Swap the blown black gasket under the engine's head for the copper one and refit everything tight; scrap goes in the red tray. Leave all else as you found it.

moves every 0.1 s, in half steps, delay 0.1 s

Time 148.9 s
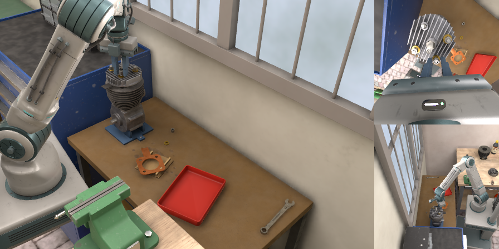C538 R447670534500600500593500463022e444583451

R499500502500614500500
R500500500500614500500
R500500500499616502500e447480520
R500500500499616502500
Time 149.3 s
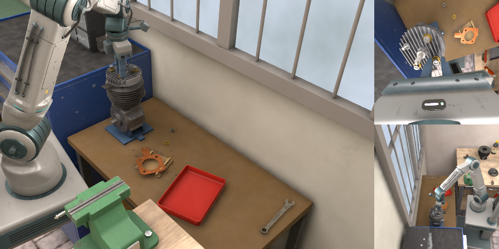C538 R447670534500600500537500407022e431576456

R502500501499616502500
R500498500498616499500e469492514
R500498500498616499500
R501500498500614500500
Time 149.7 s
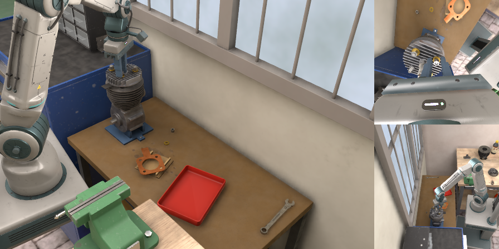C538 R447670535500600500457500410022e423574459

R500500500500614500500
R499500502499616502500
R502500501499608502500
R501500498500570500500
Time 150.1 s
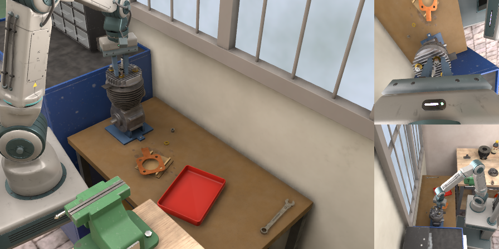C538 R447670535500600500405500469022e418573461

R498500499500528500500
R500500500500506500500
R502500501500500500478
R500500500
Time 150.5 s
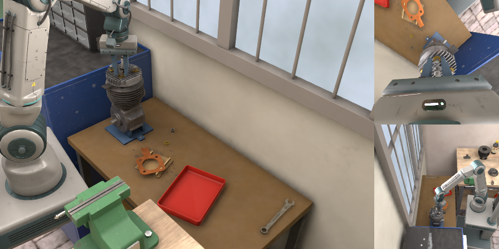C538 R447670535500600500400500500022e416572462

hold
hold
hold
hold
R502500501500458500500e513502494
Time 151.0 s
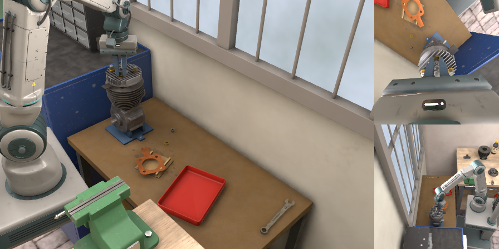C538 R447670535500600500400500500012e416572462

R502500501500414500500
R502500501500392500500
R502500501501390498500
R501500498503388499500e520504488
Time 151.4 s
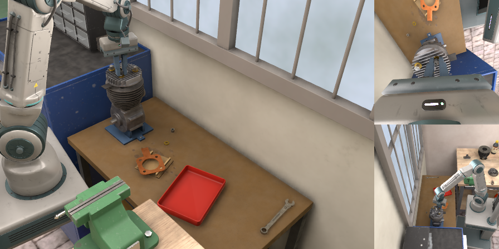C538 R447670535500600500411500455012e419573461

R501500498502390501500
R501500498500390500500
R500500500500390500500e533508487
R499500497500390500500
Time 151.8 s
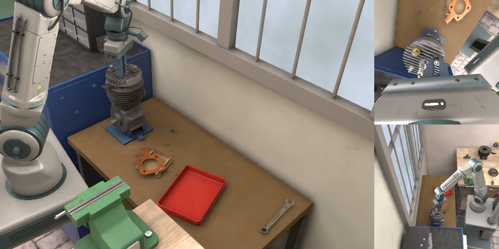C538 R447670535500600500469500405012e423574459

R501500498500390500500e544514481
R499500497501390498500
R499498497500390500500e556524479
R499498497500390500500
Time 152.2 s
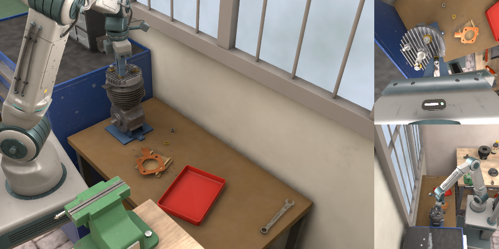C538 R447670535500600501553500415012e431576455

R500500496500390500500e568534479
R500500496500390500500
R500500496500390500500
R500500496500390500500e569546488
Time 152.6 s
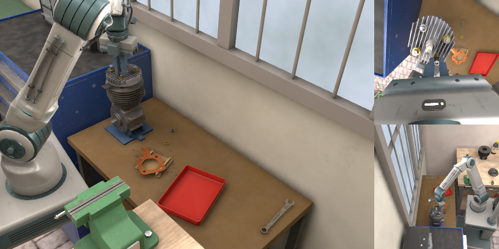C538 R447670535500600501594500467012e444583451

R500500496500392500500
R501500496498392499500
R501500496499390497500e561556498
R501500496501390498500
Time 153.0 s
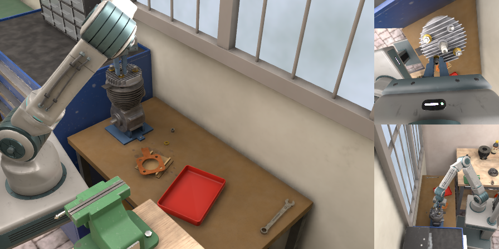C538 R447670535500600500586500551012e457592449

R501502496500390500500
R501502496500390500500e554560506
R500502496500390500500
R502500494500390500500
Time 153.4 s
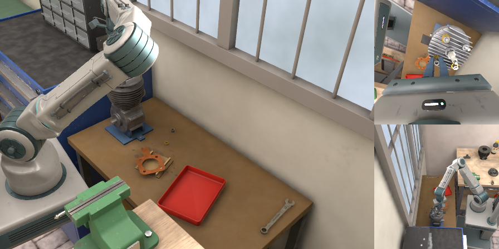C538 R447670535500600501526499597012e469604449

R502500494498390499500e540560513
R501502496499390497500
R501502496500398500500
R501496496500432500500
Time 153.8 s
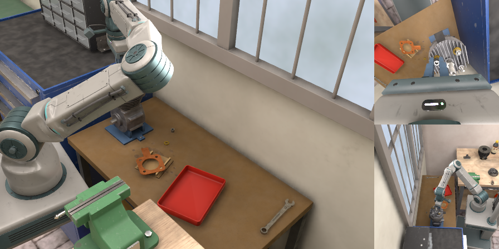C538 R447670535500600501451499587012e477616452

R501492496
hold
hold
hold
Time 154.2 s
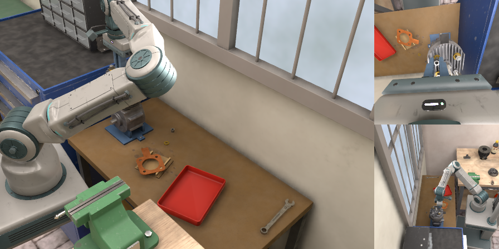C538 R447669535499600501434499575012e479620453

R501484496
R503466497e493488502
R505438498e489478502
R511424500498504499500e485472501
R527430498498524499500
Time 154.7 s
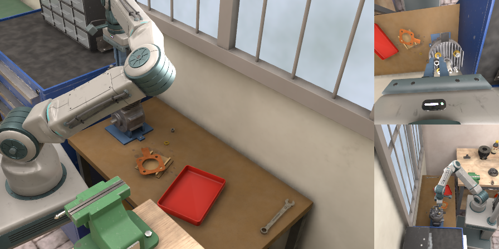C538 R448664534500600501434499576012e478617453

R544452498500546500500
R561476498500566500500
R572490496500576500500e483476476
R581498495500582500500e487482478
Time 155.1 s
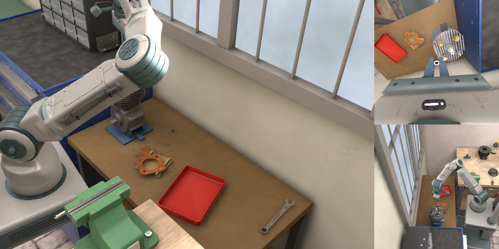C538 R456651534500600500458500591012e474610450

R584500494500582500500e487484484
R583500496498582499500e487482490
R582500498500582500500e487482495
R581502497500582500500e489484500
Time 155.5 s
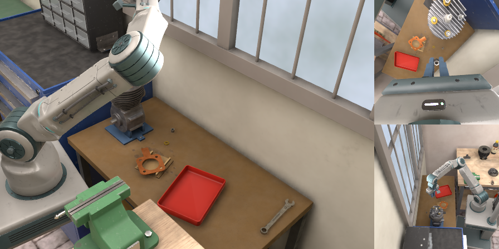C538 R473651533500600500515500599012e471607446

R578508494500580500500e492490503
R566522496498566499500e499498504
R550542498498550499500e506508502
R530572499500528500500e516522498
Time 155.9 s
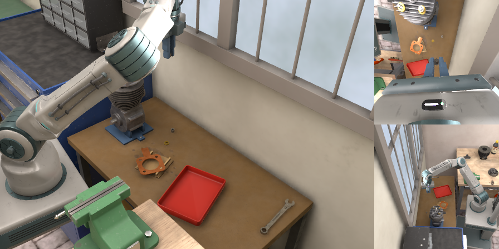C538 R488653532499600500564500577012e470605447

R515596499e523532492
R504610500e527538491
R500614500501500498500e528542494
R500616500e529544498
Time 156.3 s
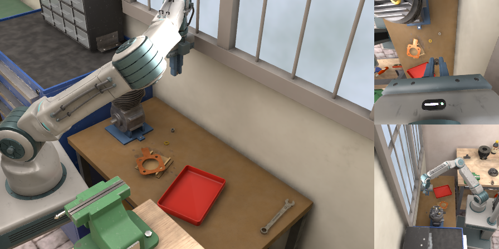C538 R493668532499600500573500568012e474611446

R500614500e527546502
R500614500e526548506
R500614500e525550508
R499614502500500500500e525552512
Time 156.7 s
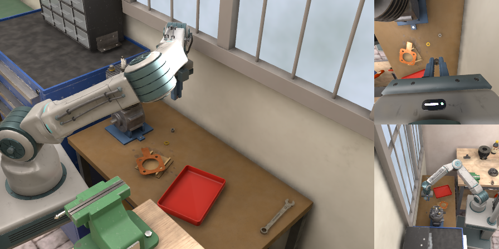C538 R493695532500600500573500568012e479620446

R499614502e525554514
R500614500e523556513
R500610500e520558514
R498594499e516552513
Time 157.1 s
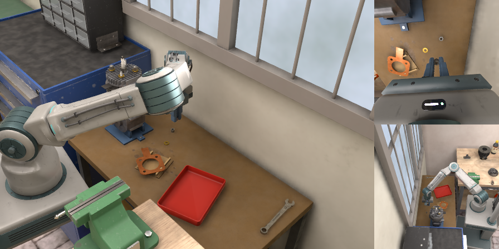C538 R493715532500600500573500568012e484631449

R500576500
R500554500
R500538500
R500520500
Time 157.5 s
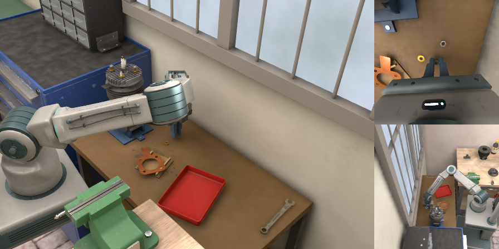C538 R492735532500600500573500568012e487640452

R500510500
hold
hold
R500500500500500500515
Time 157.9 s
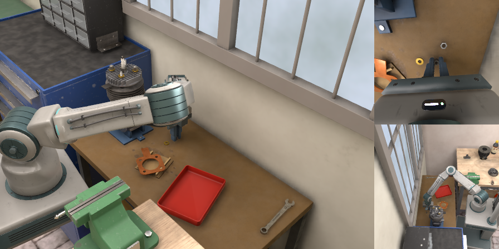C538 R492738532500600500573500568012e487642452

hold
hold
hold
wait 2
R500484500
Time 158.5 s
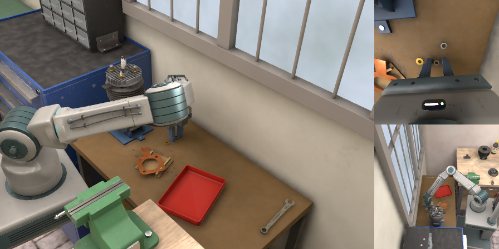C538 R492738532500600500573500568027e487642452

R501466498500504500500
R501438498500514500500e491464486
R500416500500524500500e487456484
R500398500499530502500e482444485
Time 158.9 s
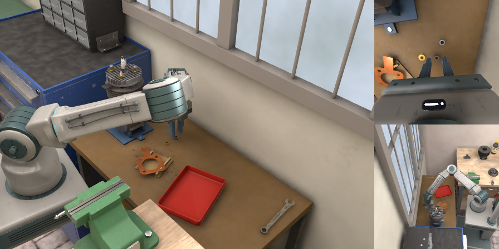C538 R493729532500600500577500564027e486638451

R498392499499532502500e477436487
R500390500500534500500e473434487
R500390500500534500500e471438491
R500388500499534502500e469440492
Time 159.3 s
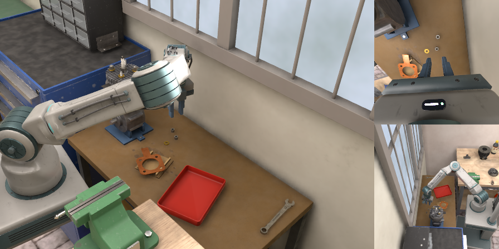C538 R493707532500600500590500544027e482625448

R500388500499532502500e468442494
R500390500500532500500e467444498
R499390502500534500500e466446500
R500390500500534500500e465448501
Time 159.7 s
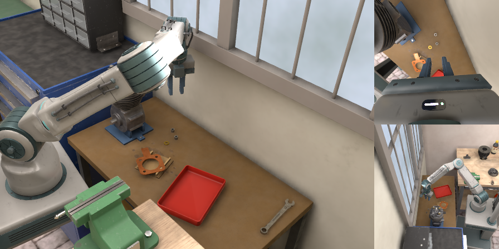C538 R493684532500600501598500522027e475613446

R500390500499534502500e464450505
R496390499499534502500e462452509
R489396502498534499505e460454510
R463416503498536499500e457454505
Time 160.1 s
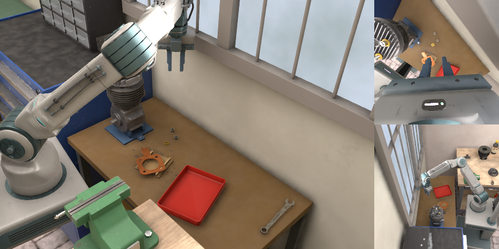C538 R492661532499600501600501497027e468603447

R437442503500538500500
R411470504499536502500
R395490504499534502500
R388500508499534502500e443456497
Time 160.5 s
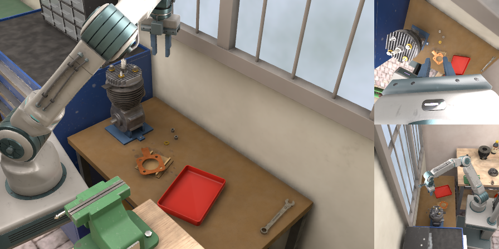C538 R478651532500600500596500472032e458593447

R388502506500534500500e442458501
R393508505500536500500e440460505
R402520505499536502500e443464508
R428548504499536502500e460476514
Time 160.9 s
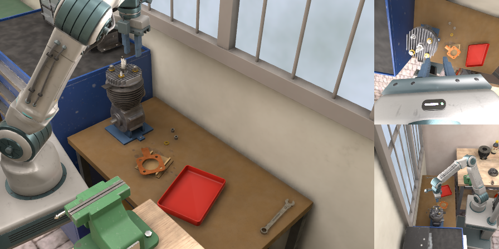C538 R456652534500600500586500449032e445583447

R456574502499536502500e480490518
R482578502499528502500e499500519
R494566500500518500500e509506516
R500544500e511504511
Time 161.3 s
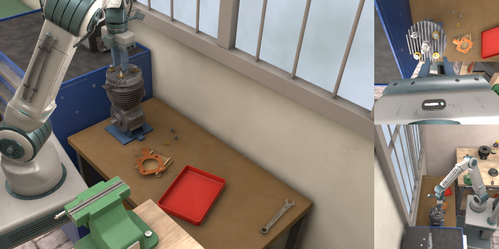C538 R447666535500600500573500431032e440580450

R500526500e506504507
R500510500
R500504500
hold
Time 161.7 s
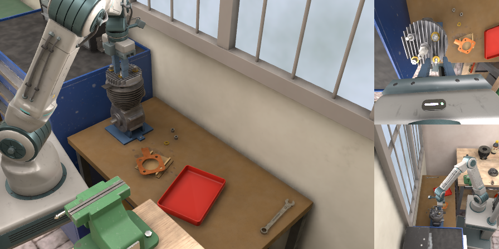C538 R447671535500600500571500430032e441581452

hold
hold
R500506500
R500510500
R500512500
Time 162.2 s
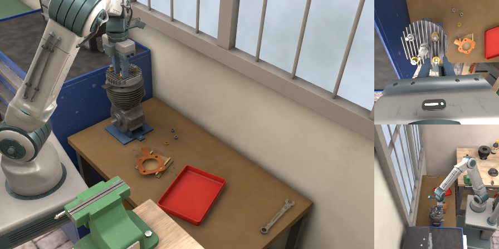C538 R447671535500600500571500430032e442581452

R500508500
R500506500
hold
hold
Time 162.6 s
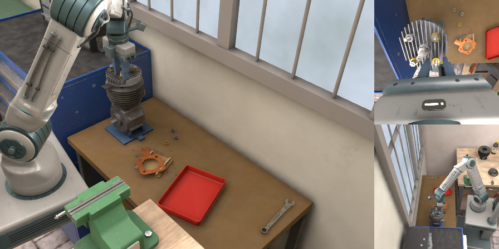C538 R447673535500600500571500430032e442582453

R500498500500502500486
hold
hold
hold
hold
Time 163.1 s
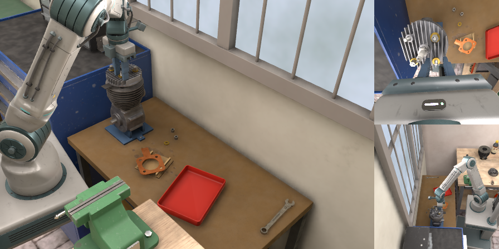C538 R447673535500600500571500429032e442582453

hold
hold
R500500500500500500497
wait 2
R500486500
R500470500
R500454500
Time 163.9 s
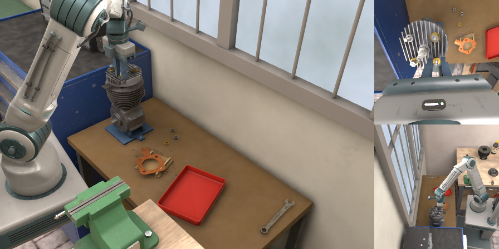C538 R447672535500600500571500429020e442581453

R503446499
R510428495e485490479
R522418487499506502500e484490475
R549434474499532502500e477488476
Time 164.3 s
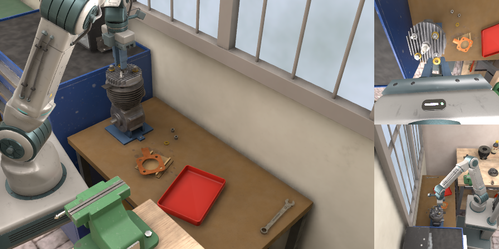C538 R448661535500600500571500429020e438579450

R572462464500562500500e471488480
R593486455500578500500
R601496449500580500500
R604500448499580502500
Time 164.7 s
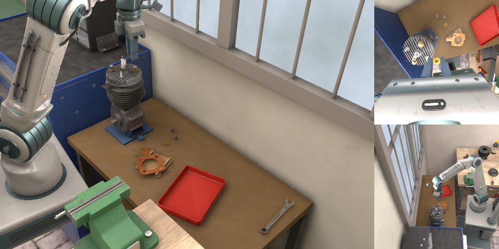C538 R459651529500600500548500412020e433577445

R601504449498578499500e510504495
R591520454498570499500
R575542463498558499500
R545574477500534500500
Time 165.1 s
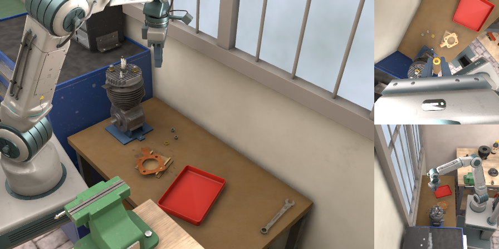C538 R482653517500600500488500401020e435578444

R521598491501514498500e541522499
R503612497e547526501
R500614500e549528506
R500614500e549532513
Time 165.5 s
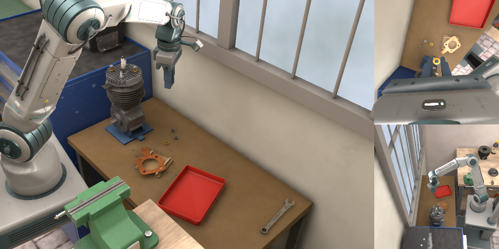C538 R488671514500600500473500404020e443582444

R500614500e552536516
R498614499500500500500e553540518
R498614499e555542524
R500614500e554546527
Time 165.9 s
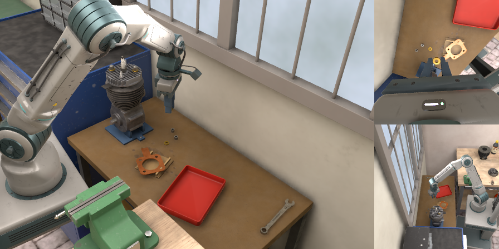C538 R488695514500600500473500404020e454589448

R500614500e552550533
R500614500e551554535
R499610502e548554538
R500596500e538550534
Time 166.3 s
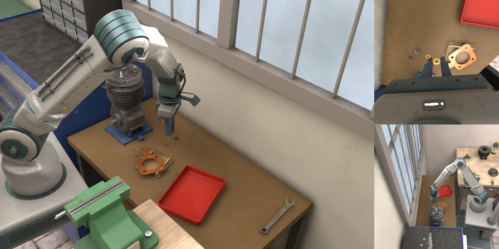C538 R487718514500600500473500404020e465600454

R500578500e529542531
R500554500e519530522
R500536500
R500520500
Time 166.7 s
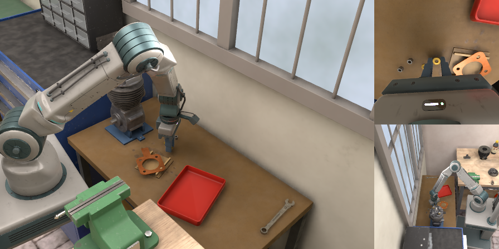C538 R487735514500600500473500404020e471609460

R500510500
hold
hold
R500500500
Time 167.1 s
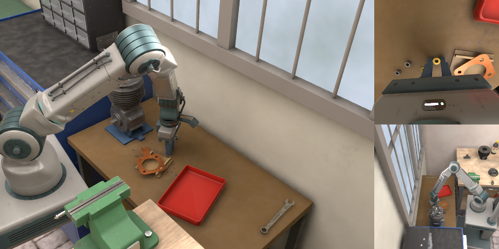C538 R487738514500600500473500404020e472610462

hold
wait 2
R500500500500500500512
hold
hold
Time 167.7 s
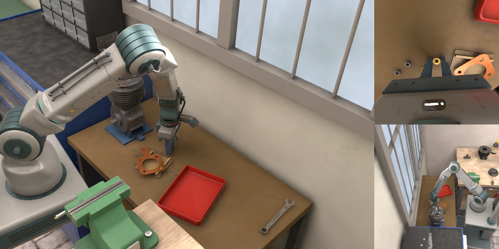C538 R487738514500600500473500404031e472610462

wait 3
R500486500500502500500
R500466500500504500500
R500432500502508501500
R500408500500514500500e462448466
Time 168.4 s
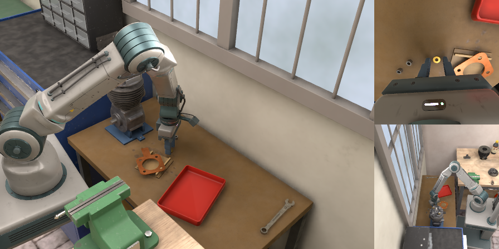C538 R487736514500600500472500404032e471608461

R500392500500516500500e454442463
R500388500500516500500e448442467
R499384502499518502500e443442469
R497384503499518502500e441448475
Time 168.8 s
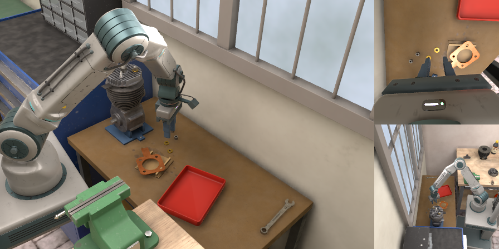C538 R487714514500600500462500407032e462596454

R493386508499518502500e440450483
R489388513500518500500e440454489
R479390520500520500500e439458498
R472396528500522500500e440462506
